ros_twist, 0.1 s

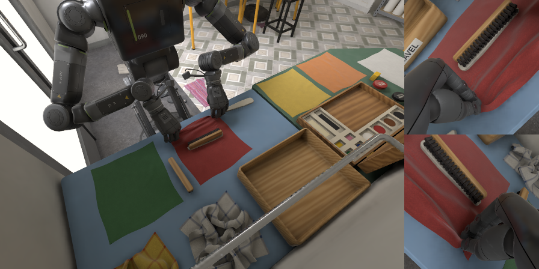R 377 -94 19, -2 0 -100, 97 26 -2, 0, tips 15 39 126, 21 50 126, 4 49 126, -12 47 122, -27 48 109. L 370 99 20, -2 0 -100, -97 25 2, 0, tips 13 -42 126, 19 -48 125, 4 -49 126, -13 -47 122, -27 -49 109. Base. Camera 824 -219 663, -50 28 -82, 52 85 -2

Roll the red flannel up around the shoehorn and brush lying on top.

right_twist: {linear: {x: 0.013, y: -0.003, z: 0.051}, angular: {x: -0.01, y: 0.16, z: 0.00}}
right_gripper: {position: 0.000}
right_thumb: {thumb_x: 0.000, thumb_y: 0.000, thumb_z: 0.000}
right_index: {index_x: 0.000, index_y: 0.000, index_z: 0.000}
right_middle: {middle_x: 0.000, middle_y: 0.000, middle_z: 0.000}
right_ring: {ring_x: 0.000, ring_y: 0.000, ring_z: 0.000}
right_little: {little_x: 0.000, little_y: 0.000, little_z: 0.000}
left_twist: {linear: {x: 0.015, y: 0.002, z: 0.047}, angular: {x: 0.00, y: 0.11, z: 0.00}}
left_gripper: {position: 0.000}
left_thumb: {thumb_x: 0.000, thumb_y: 0.000, thumb_z: 0.000}
left_index: {index_x: 0.000, index_y: 0.000, index_z: 0.000}
left_middle: {middle_x: 0.000, middle_y: 0.000, middle_z: 0.000}
left_ring: {ring_x: 0.000, ring_y: 0.000, ring_z: 0.000}
left_little: {little_x: 0.000, little_y: 0.000, little_z: 0.000}
cmd_vel: {linear: {x: 0.000, y: 0.000}, angular: {z: 0.00}}
